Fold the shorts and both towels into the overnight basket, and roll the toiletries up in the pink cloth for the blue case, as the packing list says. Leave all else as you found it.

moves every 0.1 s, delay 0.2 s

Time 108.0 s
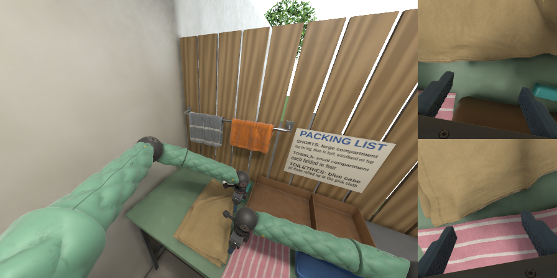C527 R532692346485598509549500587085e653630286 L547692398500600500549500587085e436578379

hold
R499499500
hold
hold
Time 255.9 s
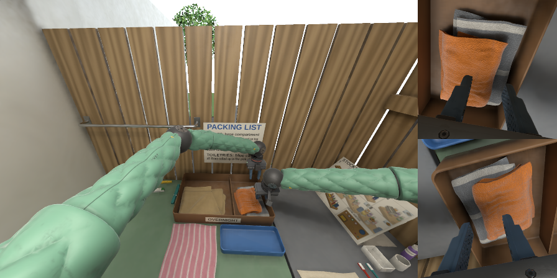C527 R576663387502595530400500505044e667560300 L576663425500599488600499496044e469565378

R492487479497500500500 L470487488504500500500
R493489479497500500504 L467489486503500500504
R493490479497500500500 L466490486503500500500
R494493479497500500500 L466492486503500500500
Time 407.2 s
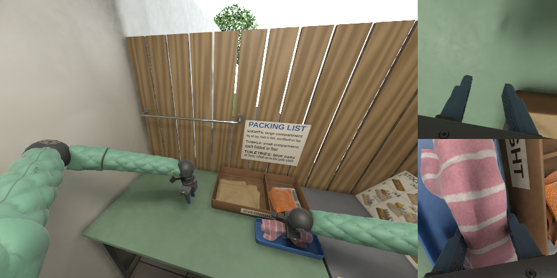C527 R604691362510593536522462590049e685580271 L478667389507600498534500594040e361568352

R500504499
R500504498
R499503498
R499504497499500500500
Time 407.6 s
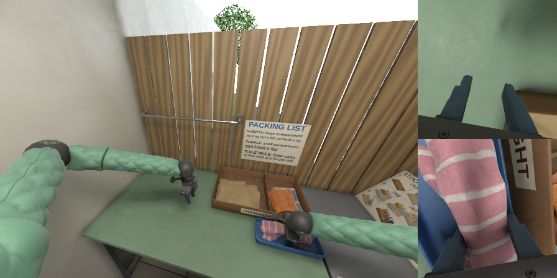C527 R604694362510592538522461589049e685582271 L478667389507600498534500594040e361568352

R499503496498500500500
R499503495498500500500
R499503494498500501500
R499503494497500501500
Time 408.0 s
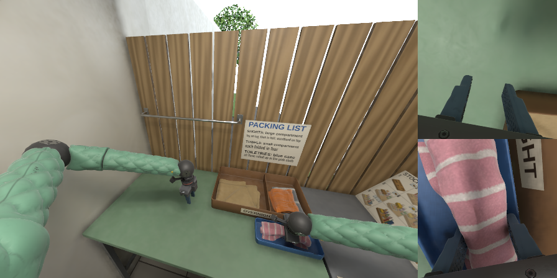C527 R603696361510593536522462590049e684583271 L478667389507600498534500594040e362568352

R499503494496500501500
R498503494496500501500
R498503494493500502500
R498503493490500503500e493496515
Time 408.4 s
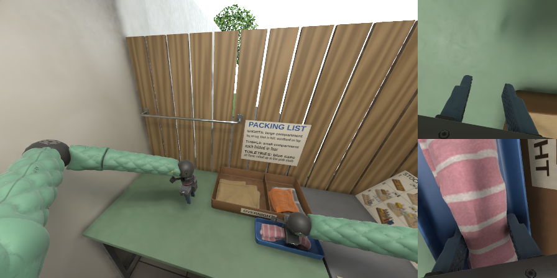C527 R603698359508594532523467592049e684583272 L478667389507600498534500594040e362568352

R498503494488500503500e493494517
R499504495488500503500
R499504495489500503500
R500502496491500502500
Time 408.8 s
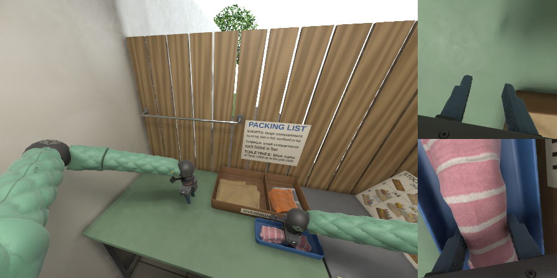C527 R602700357505598518524482595049e683582275 L478667389507600498534500594040e362568352

R500502497492500502500
R500503498492500502500
R500502499
R500498499503500499500
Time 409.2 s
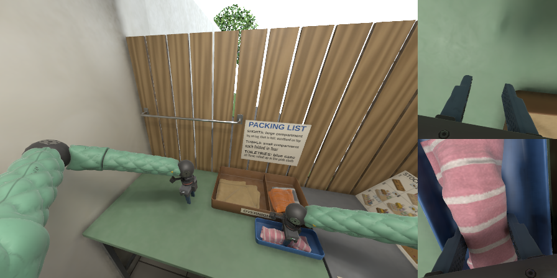C527 R602701356501600504524496597049e681581279 L478667389507600498534500594040e362568352

R500498499505500499500
R500499498
hold
hold
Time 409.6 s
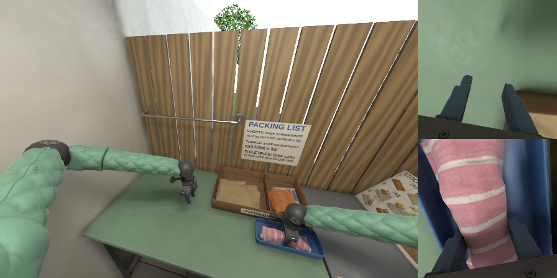C527 R602701356501600505524495597049e681581279 L478667389507600498534500594040e362568352

hold
R500500500501500499521
R501500501
R501499502
R501499503501500500500
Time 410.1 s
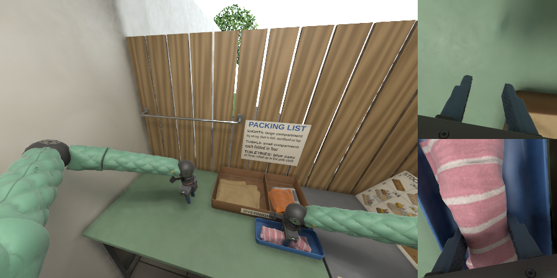C527 R602701356502600506524494597049e681581279 L478667389507600498534500594040e362568352

hold
hold
R500499499
hold
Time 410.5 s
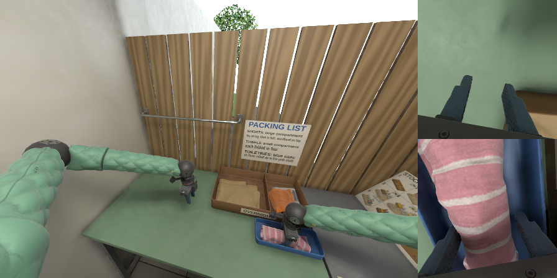C527 R603701357502600507524493597070e681581279 L478667389507600498534500594040e362568352

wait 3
R500495499499500500500
R500492499498500500500
R500489499497500501500
R500488499497500501500
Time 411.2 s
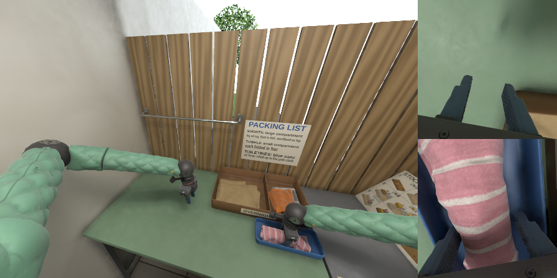C527 R603700357502600506524494597070e681581279 L478667389507600498534500594040e362568352

R500486499498500501500
R500485499498500501500
R500485499
R500485499499500500500
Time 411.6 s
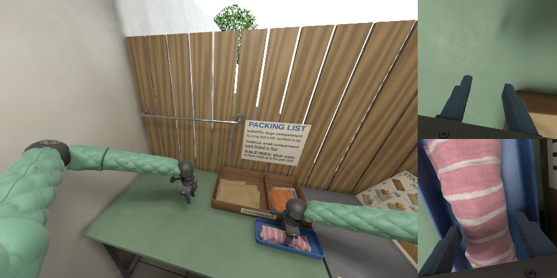C527 R603696357501600502524498597070e681579279 L478667389507600498534500594040e362568352

R501486498
R501487498
R500489499e498495505
R499491499499500500500
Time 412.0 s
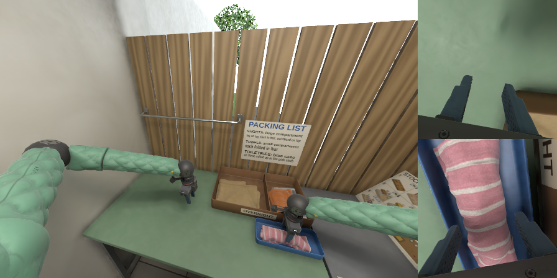C527 R603690357500600501524499597070e682576277 L478667389507600498534500594040e361568352

R499494499
hold
hold
hold
